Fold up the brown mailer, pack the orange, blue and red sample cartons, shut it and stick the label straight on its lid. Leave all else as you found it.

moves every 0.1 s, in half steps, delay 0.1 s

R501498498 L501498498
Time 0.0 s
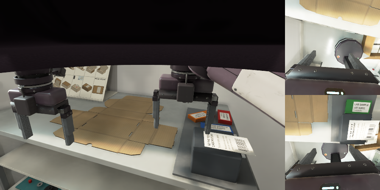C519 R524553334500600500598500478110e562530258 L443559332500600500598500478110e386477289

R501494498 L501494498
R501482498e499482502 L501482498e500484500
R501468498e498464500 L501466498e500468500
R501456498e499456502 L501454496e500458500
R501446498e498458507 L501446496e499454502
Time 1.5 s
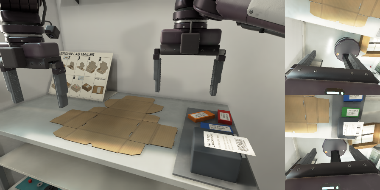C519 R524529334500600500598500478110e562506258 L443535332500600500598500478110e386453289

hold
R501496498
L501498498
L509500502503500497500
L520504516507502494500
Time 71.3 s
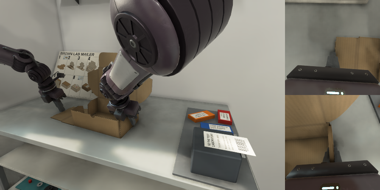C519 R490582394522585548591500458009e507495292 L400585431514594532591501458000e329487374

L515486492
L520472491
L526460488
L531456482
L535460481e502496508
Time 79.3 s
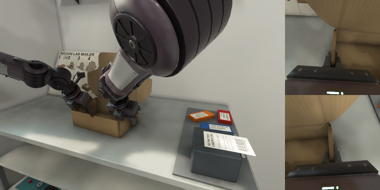C519 R489582394522585548591500458009e507496293 L439580417523583550591500459009e347498369

L500538500e513504503
L498542500
L498542500
hold
hold
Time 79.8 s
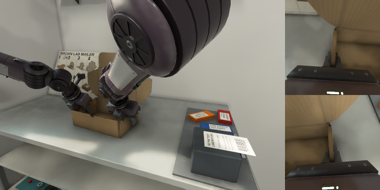C519 R489582394522585548591500458009e506496293 L439582417523584549591500459009e348498369

L498536500
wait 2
R499508496503500497519 L500518500502500500517
R497500495 L500504500
R497498495 L500500500
R496492491 L499492496
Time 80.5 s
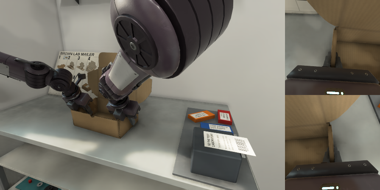C519 R489582394523585548591500458009e507496292 L439582417522585549591500458009e347498369

R488458476 L491460480
R484422459e534474461 L483426465501500498500
R492412449504506501500e538470452 L476410461500504500500
R510422446503512505500 L471412466500510500500
R544448450503524514500 L465422490498528500500
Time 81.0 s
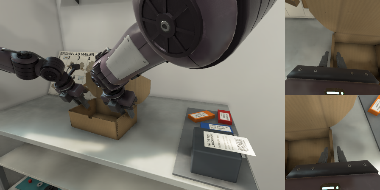C519 R488564384523584549589502454028e514490280 L434563409525584548589499454026e334493369

R573474453505534521500 L458432512497548503500e431462488
R591486457503542522500 L451434520497558505500e439454502
R597488466501546520506 L449436519495560505500e449446520
R601494482498548517500 L460456512495542503500e470458522
R605500499493550514514 L481482505497518503500
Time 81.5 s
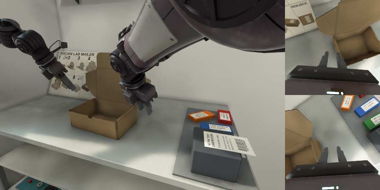C519 R512559374525588541562518423028e512488266 L423546413541586530559500419026e319480371

R608504511488552511500
R607504515486554510517e465542578 L500498500
R603504518486554510500
R602504521485552508508
R597504520485552508500
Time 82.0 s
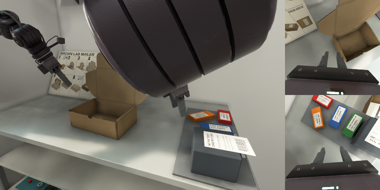C519 R542561379530594515514511402057e504498287 L422546413541587528557500418026e319480371

R600504521487552507506
R599506517487548507500
R598506513487544507500
R569502506492530502500
R529498499498512499500
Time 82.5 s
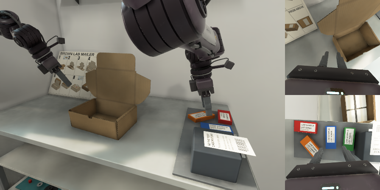C519 R566563383524597492472499404063e510488313 L423546413541587528557500418026e319480371

R507496494
hold
hold
hold
hold
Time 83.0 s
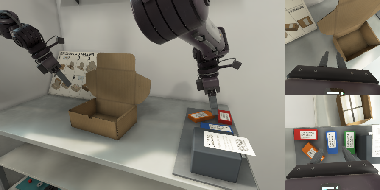C519 R567563383525597492471499404063e510488313 L422546413541587528557500418026e319480371

R501500498
L498500499
hold
hold
hold
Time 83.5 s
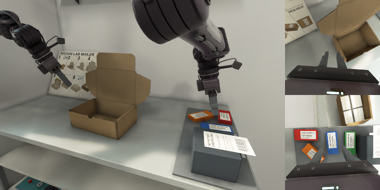C519 R567563383525597492471500404063e510488313 L422546413541587528557500418026e319480371

R498500499 L500502498
R498510499e499512504 L500512498e502516501
R498526499e499528504 L498528499e502532501
R499538496e501536504 L498536499e502540501
R500534498e501534506 L500534498e502540501
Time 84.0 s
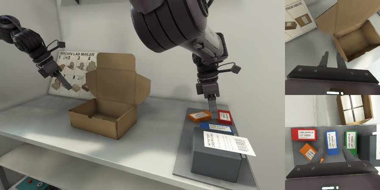C519 R567569383525597492471499404063e510493313 L422552413541587528557500418026e319485371

R500522498e501524506 L500524498e502530501
hold
hold
hold
hold
